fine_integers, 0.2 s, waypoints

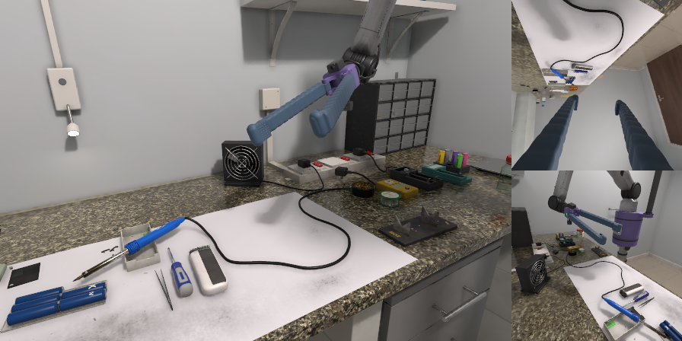R 576 430 1049, -41 87 -28, -90 -36 23, 127. Camera 95 749 1157, 84 -44 -32, -47 -88 -3
57571,42971,104877,-16789,13716,14765,12723

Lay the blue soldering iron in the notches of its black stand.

58579,46180,104420,-17804,14319,12018,8723
